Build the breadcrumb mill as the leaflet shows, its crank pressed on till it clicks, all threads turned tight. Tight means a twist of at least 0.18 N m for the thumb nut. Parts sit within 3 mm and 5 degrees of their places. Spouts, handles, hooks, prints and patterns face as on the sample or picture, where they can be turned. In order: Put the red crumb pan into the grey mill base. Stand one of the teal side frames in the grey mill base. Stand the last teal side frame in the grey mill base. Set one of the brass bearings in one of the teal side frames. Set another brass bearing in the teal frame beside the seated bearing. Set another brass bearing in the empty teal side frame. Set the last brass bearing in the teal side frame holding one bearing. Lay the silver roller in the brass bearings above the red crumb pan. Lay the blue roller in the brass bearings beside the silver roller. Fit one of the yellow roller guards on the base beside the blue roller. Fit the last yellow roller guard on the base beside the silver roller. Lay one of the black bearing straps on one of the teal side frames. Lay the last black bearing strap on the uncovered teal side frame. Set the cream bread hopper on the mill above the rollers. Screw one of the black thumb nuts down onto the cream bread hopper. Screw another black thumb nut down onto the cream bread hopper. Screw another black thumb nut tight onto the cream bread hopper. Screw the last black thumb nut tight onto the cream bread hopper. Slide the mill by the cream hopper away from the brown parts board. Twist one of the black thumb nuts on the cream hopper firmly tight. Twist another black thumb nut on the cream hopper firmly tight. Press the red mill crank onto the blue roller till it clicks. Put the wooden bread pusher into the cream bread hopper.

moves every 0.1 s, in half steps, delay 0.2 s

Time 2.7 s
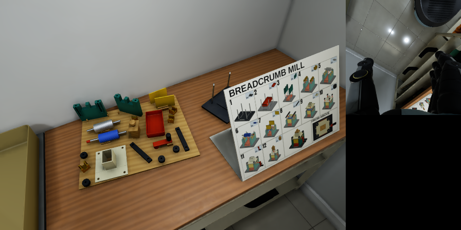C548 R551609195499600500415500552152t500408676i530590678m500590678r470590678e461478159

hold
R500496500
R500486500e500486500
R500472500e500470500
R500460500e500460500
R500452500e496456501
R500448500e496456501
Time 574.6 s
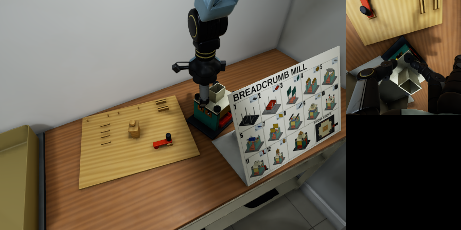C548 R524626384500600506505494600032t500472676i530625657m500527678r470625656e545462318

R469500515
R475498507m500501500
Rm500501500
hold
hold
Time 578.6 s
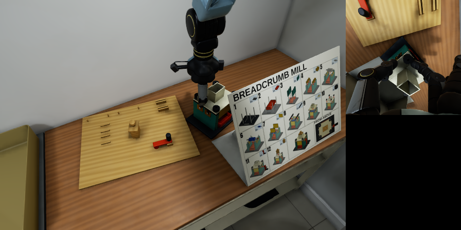C548 R523626385500600506505494600032t500473675i530625657m500528679r470625656e544462318

R494502533
R479500532
R464498521m500501500
R458500510
R464500512
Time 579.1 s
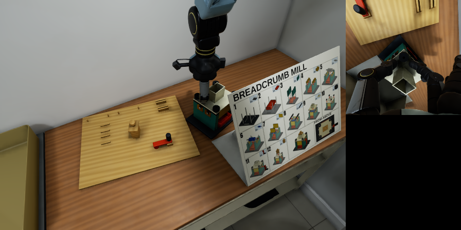C548 R522626390500600505506495600029t500473676i530625657m500525678r470625656e543464320

R473500517
R485500504t500502500
R494500484t500503500
R507498468
R520498465t500501500
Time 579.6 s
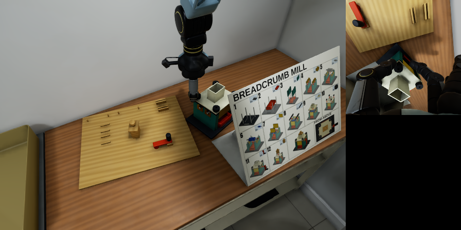C548 R515626392500600505506495600032t500470676i530625657m500526678r470625656e540466320

R536500479
R544502489
R541502485m500495499
R528500482m500494499
R514500498
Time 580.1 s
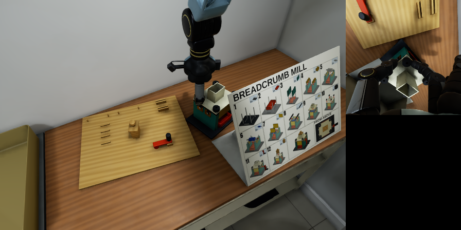C548 R522626386500600506505494600034t500473676i530625657m500530679r470625656e544462318

R505500518m500499500
R494500533
R481500533m500501500
R466500522
R458500510
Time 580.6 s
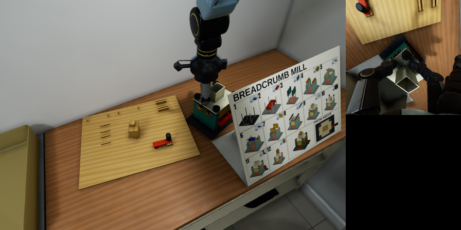C548 R524626388500600505505495600029t500473676i530625657m500525678r470625656e545463319

R462500512
R470500518
R485500504t500502499
R496498485
R507498468t500502499
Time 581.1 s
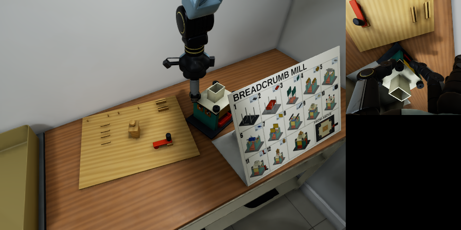C548 R515626392500600505505495600032t500470677i530625657m500525678r470625656e540466321

R520500465
R534500478
R542500488
R539500486m500495499
R529500484m500494499
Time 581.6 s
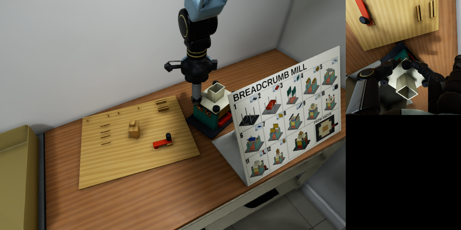C548 R518626386500600506505494600034t500472676i530625657m500530679r470625656e542463318

R513500499m500494499
R498500519m500498499
R481500524m500501500
R469502515500496500500
R476500509500484500500
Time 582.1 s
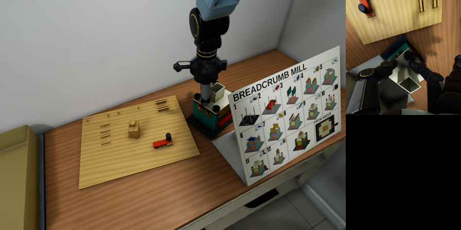C548 R524626386500600506505494600029t500472676i530625657m500524678r470625656e545462319

R492500503500472500500
R501498503500464500500
R502498501500464500500
R500500500500464500500
R500500500500464500500
